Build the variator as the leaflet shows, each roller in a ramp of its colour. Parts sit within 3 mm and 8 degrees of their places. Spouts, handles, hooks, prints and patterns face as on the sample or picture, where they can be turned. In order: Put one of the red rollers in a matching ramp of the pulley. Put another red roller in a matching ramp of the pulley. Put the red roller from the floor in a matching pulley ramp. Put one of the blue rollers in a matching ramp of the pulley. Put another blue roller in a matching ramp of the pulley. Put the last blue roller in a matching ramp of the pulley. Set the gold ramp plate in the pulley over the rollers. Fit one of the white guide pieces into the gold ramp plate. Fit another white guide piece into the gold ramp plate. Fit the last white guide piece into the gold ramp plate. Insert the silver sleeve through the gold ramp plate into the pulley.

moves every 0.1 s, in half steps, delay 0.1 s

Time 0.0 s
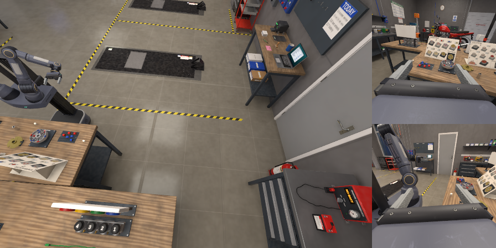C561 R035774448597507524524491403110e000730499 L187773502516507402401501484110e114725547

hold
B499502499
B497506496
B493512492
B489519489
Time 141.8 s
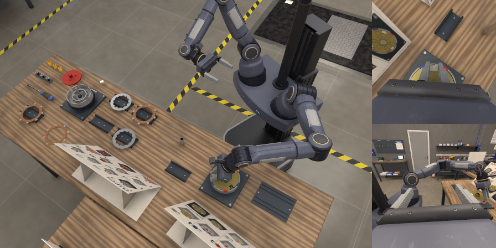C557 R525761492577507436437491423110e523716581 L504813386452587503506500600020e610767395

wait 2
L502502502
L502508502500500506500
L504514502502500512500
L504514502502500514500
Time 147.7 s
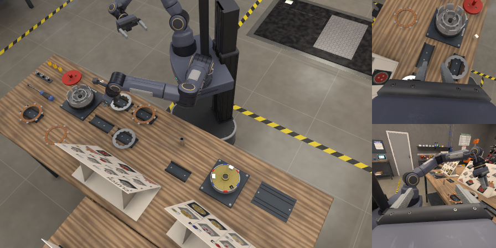C557 R412761573558507419419491442110e433716659 L374790480449584517532500595033e480755458

L500500502
hold
hold
hold
L485506542496514494500
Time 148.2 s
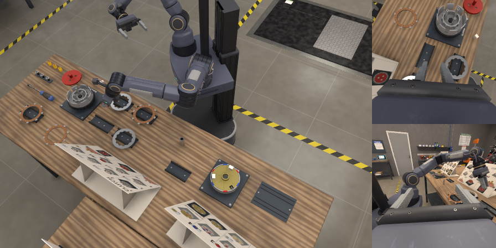C557 R412761573558507419419491442110e433716659 L374790480449584517532500595033e480755458

L469512581494528486500
L461514603491536482500
L463512601491536482500
L463510603489536484500
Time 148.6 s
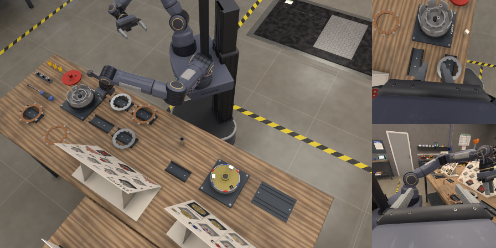C557 R412761573558507419419491442110e433716659 L367793496461590522550500587033e467755462

L465512601488534486500
L465514599488534486500
L465516597486536486500
L463520599484536488500
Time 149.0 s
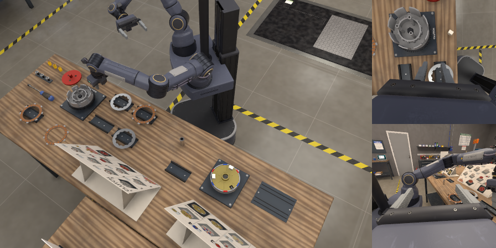C557 R412761573558507419419491442110e433716659 L359796517478595522570500571033e447756475

L465524599484536490500
L467528595484534490500
L467536593484534492500
L469548587482536491500
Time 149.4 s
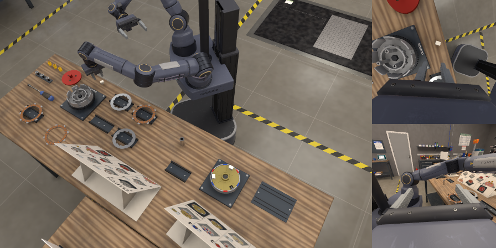C557 R412761573558507419419491442110e433716659 L351802537491599515586500551033e429758494

L474554573484534494500
L487538546490520496500
L498514514496506500500
hold
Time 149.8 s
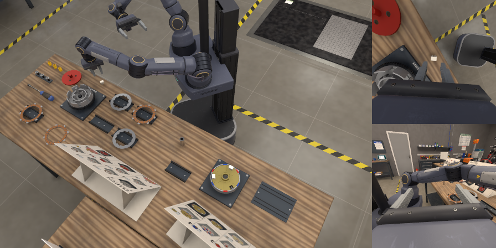C557 R412761574558507419419491442110e433716659 L346811550498600507594499534033e419764514

hold
hold
L502498500
hold
L502500498
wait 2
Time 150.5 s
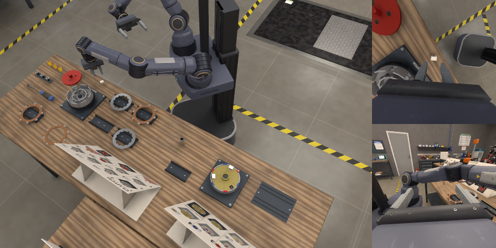C557 R412761573558507419419491442110e433716659 L347811550498600507594500534033e419764514

L502498500
hold
L502516500
L502548500500498500500
L502568500
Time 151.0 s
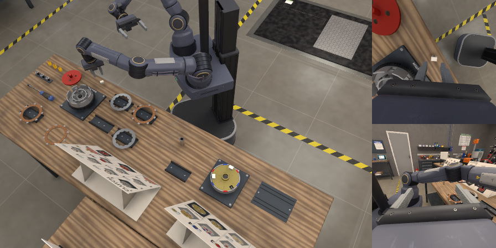C557 R412761573558507419419491442110e433716659 L346816550498600507594500535033e418766513

L504564500500498500500
L504550500
L504536500
L502522500
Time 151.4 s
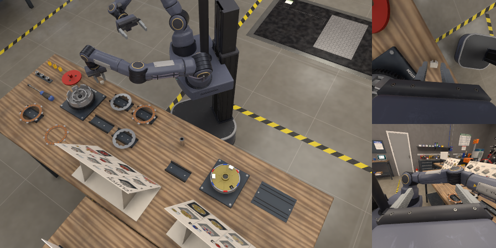C557 R412761573558507419419491442110e433716659 L346826550498600507593500536033e418770511

L502508498
L502502498
hold
hold
L502498500500500500480
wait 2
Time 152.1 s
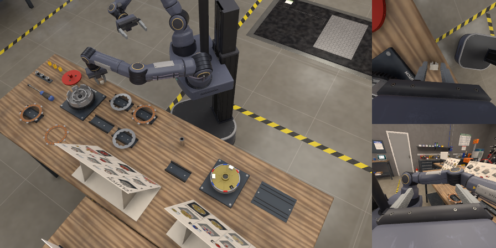C557 R412761573558507419419491442110e433716659 L346828550498600507593500536033e418772511

hold
hold
hold
L504490498
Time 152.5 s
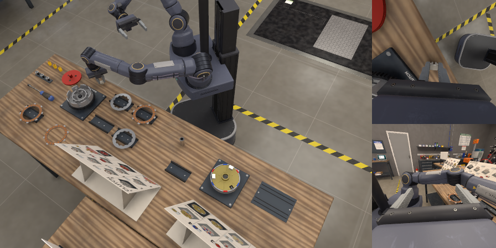C557 R412761573558507419419491442110e433716659 L346829550498600507593500536020e418772511

L502474498
L504458492500492502500
L509448482500476502500
L515444470500466500500
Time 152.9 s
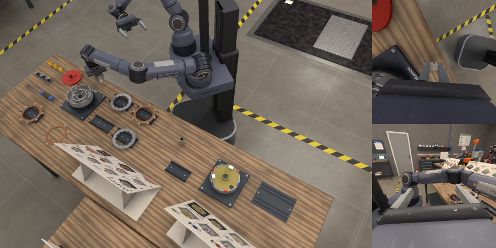C557 R412761573558507419419491442110e433716659 L347821548496600506590501543020e419768509

L517446465500462500500
L519450461500460500500e517478471
L521452457500460500500
L521458453500462500500
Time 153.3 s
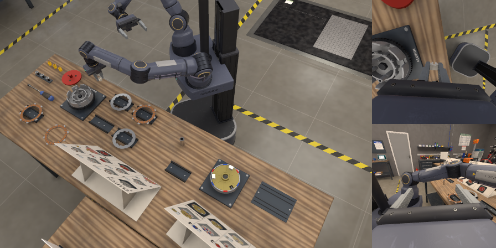C557 R412761573558507419419491442110e433716659 L350811540495600505575500566020e423762503

L524458451500462500500
L526464449500462500500
L526466447500462500500
L526470447500462498500
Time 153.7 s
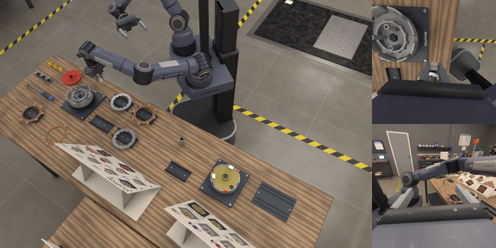C557 R412761573558507419419491442110e433716659 L355803530493600503553501585020e429756495

L528472445500462498500
L528474443500462500500
L530476443500462500500
L530478443500462500500
